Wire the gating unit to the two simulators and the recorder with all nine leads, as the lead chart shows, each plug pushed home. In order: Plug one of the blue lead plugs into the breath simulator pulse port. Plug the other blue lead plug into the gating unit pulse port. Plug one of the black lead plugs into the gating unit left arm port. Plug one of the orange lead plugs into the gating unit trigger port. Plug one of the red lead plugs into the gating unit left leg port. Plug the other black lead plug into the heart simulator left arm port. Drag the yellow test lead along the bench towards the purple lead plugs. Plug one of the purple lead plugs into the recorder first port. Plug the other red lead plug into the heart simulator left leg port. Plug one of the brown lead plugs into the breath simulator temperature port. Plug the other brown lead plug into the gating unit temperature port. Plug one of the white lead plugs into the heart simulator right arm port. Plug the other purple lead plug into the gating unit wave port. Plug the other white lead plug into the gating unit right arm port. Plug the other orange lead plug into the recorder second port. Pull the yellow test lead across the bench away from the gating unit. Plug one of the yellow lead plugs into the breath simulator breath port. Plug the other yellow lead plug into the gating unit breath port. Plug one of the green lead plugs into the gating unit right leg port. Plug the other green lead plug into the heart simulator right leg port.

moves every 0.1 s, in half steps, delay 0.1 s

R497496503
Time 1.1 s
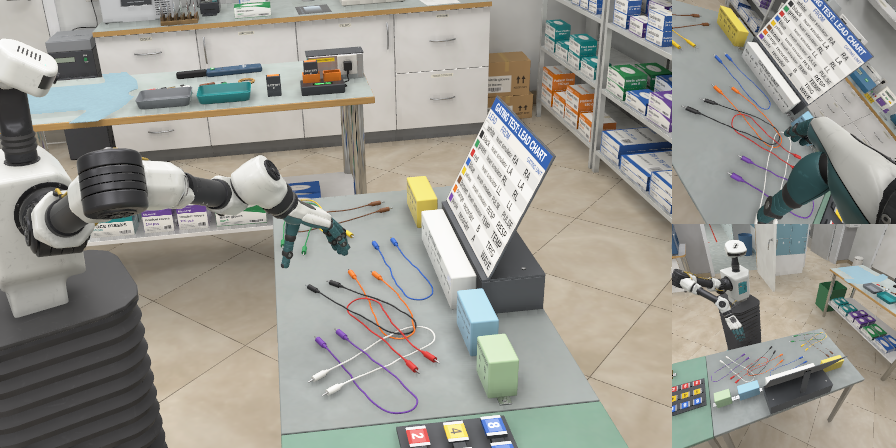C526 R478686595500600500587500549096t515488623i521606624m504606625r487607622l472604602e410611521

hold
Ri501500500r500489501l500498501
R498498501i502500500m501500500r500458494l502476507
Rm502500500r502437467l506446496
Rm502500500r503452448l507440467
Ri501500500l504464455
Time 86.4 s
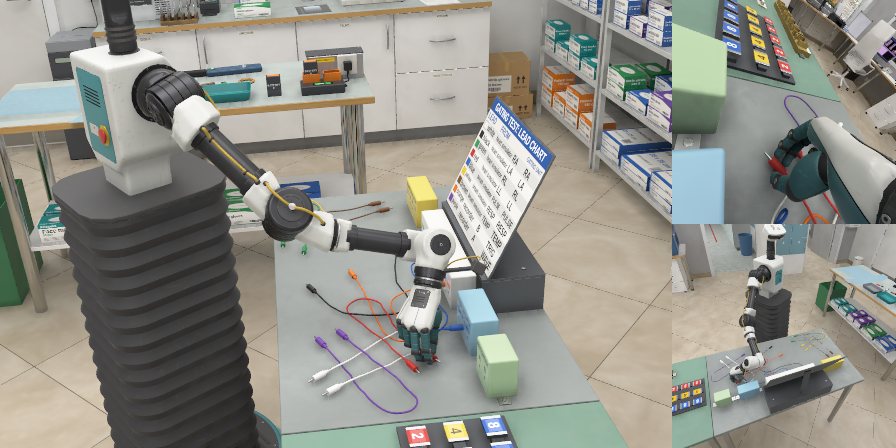C526 R535739580507600496451500413015t515529624i524562626m506555625r490540566l478540559e465672615

Rm500495500
Rt501509498i499495499m500497498
Rt501518495i499491497m499495496r500500497l501500498
Rt502524492i498489496m499492495
R497498503m499491495r500500497l501501497
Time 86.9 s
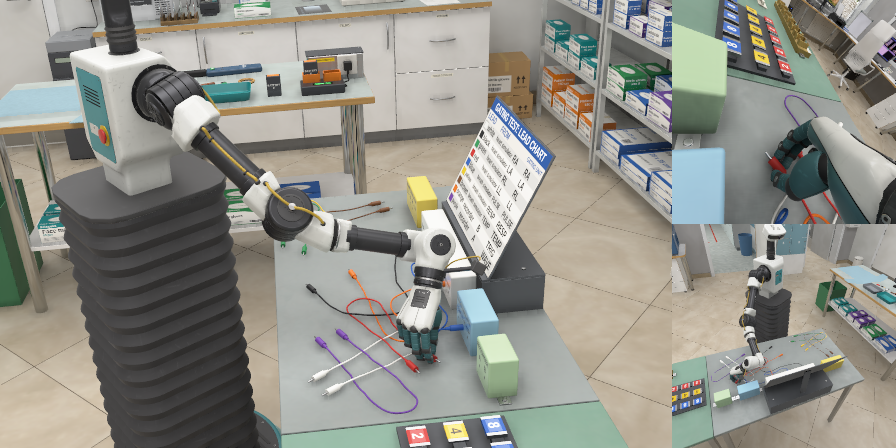C526 R535739580507600496451500413008t515532624i523559625m506553624r490540563l479540558e465672615

Ri499490497m499490495r500500497
Rl500500498
Rr500500497l500500498
hold
Rr500501497l500501498
hold
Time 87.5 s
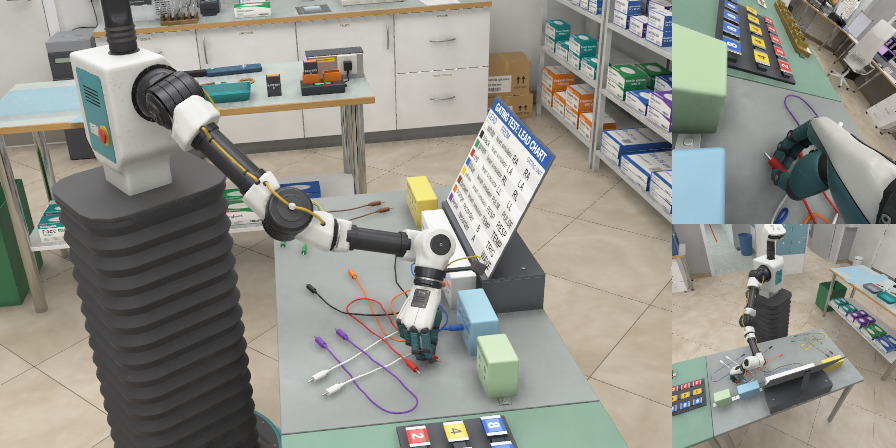C526 R535739580507600496451500413008t515533624i524558625m506553624r490541559l478541554e465672615

R497496503r500501498l500501498
R497482505500498500500
R497466508500496500500
R498442513500492500500r500501499l500500499
R495428525500486500500
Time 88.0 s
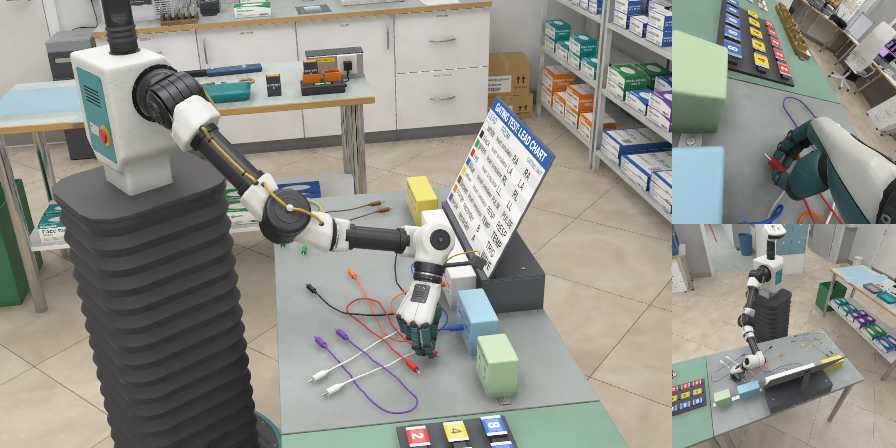C526 R535734581507600496453500412008t515533624i524557625m506553625r490542557l478542552e463672610

R493428556500472500500
R492440589500458500500
R492466616501450502500
R493492626501450502500
R494510630500456500500
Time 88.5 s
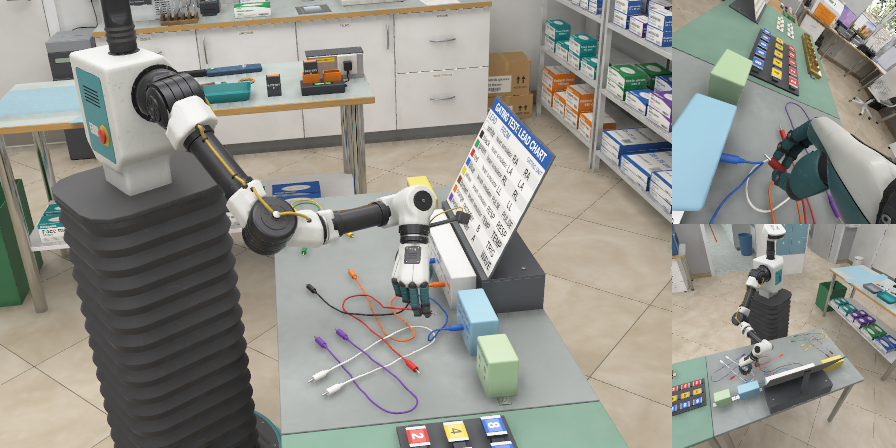C526 R534723603508600499485500401008t515533624i524557625m506553625r490542556l478542551e456675606

R497516630500462500500
R499512633500472500500
R501502632500480500500
R505496634500488500500
R505496631500494500500
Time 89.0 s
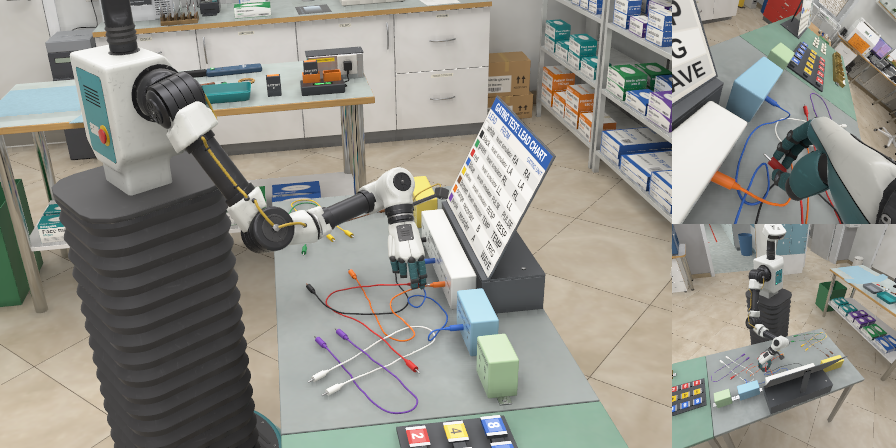C526 R534726636507600500508500400008t515533624i524557625m506553625r490542556l478542551e453688633

R497500630
R483502629
R470504627
R466506625
R481512609i497490496r500501499
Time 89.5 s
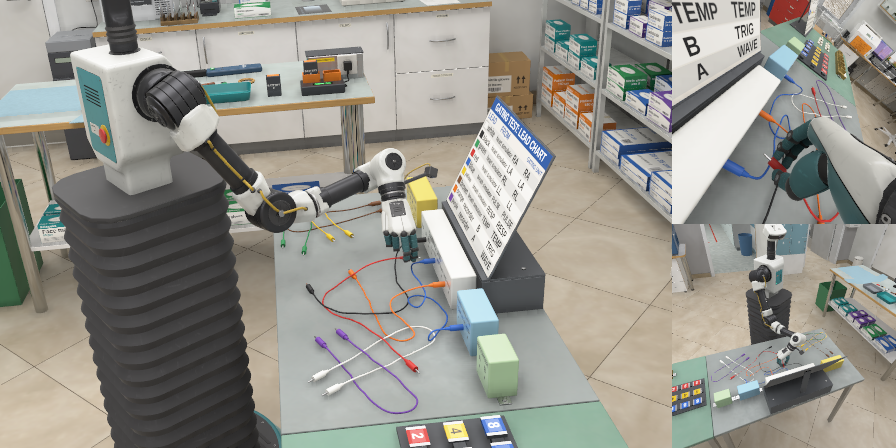C526 R530727668507600500509500400008t515533624i524557625m506553625r490542556l478542551e451688661

R504518592
R524522546502500499500
R534522502
R527514482
hold
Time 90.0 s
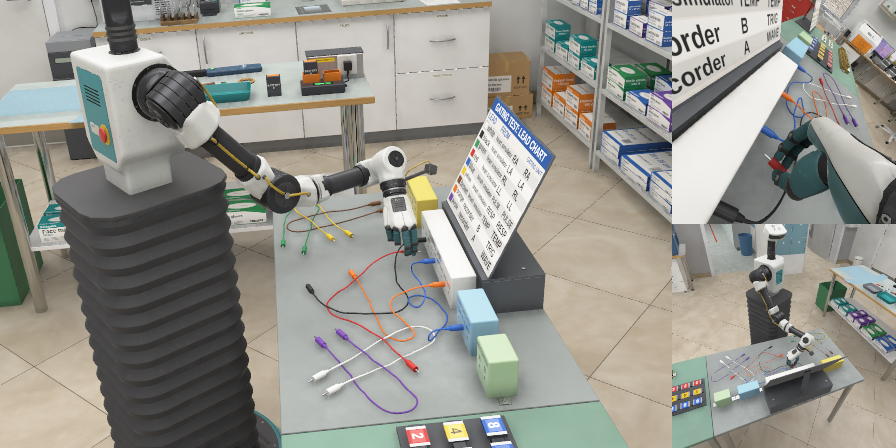C526 R535732678508600500509500400007t514533624i522557625m506553625r490543556l478542551e455682670

hold
hold
hold
hold
R497498500500498500500
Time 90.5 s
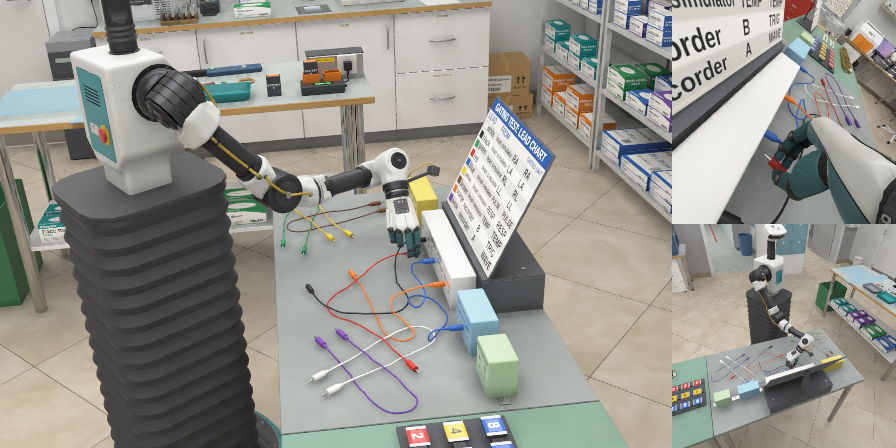C526 R535732678508600501509500400007t514533624i522557625m506553625r490543556l478542551e455682670

R500498497500488500500
R503498497497476500500
R503498497497468500500
R504498499499468498500
R507498499500478500500
